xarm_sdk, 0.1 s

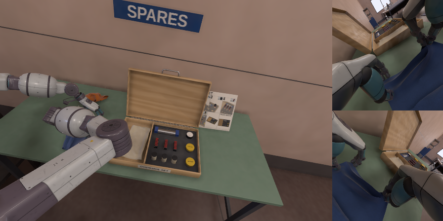R 634 109 63, 1 0 -100, 79 -61 1, 0, tips 20 47 153, 30 58 154, 8 58 153. L 781 238 30, 0 -1 -100, -47 88 -1, 41, tips 21 -27 153, 30 -88 154, 6 -89 154. Base. Camera 296 -562 928, 67 31 -67, 52 -84 13
right.set_servo_cartesian([634.1, 109.4, 63.1, 179.4, -0.2, 52.4])
right.set_gripper_position(0)
right.move_thumb(20.2, 47.2, 152.8)
right.move_index(30.1, 58.5, 153.6)
right.move_middle(7.9, 57.9, 153.3)
left.set_servo_cartesian([780.6, 238.0, 29.8, -179.6, -0.2, -151.7])
left.set_gripper_position(294)
left.move_thumb(20.9, -26.9, 153.3)
left.move_index(30.2, -88.3, 154.4)
left.move_middle(5.6, -88.6, 154.3)
base.move(0.0, 0.0, 0.0)

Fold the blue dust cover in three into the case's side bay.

right.set_servo_cartesian([634.0, 109.3, 63.2, 179.4, -0.2, 52.4])
right.set_gripper_position(3)
right.move_thumb(26.7, 84.0, 135.4)
right.move_index(27.8, 34.9, 141.7)
right.move_middle(6.7, 48.3, 147.1)
left.set_servo_cartesian([780.6, 238.0, 22.8, -179.6, -0.2, -151.6])
left.set_gripper_position(295)
left.move_thumb(20.8, -27.0, 153.4)
left.move_index(30.3, -88.9, 154.9)
left.move_middle(5.6, -88.6, 154.1)
base.move(0.1, -0.1, 0.0)
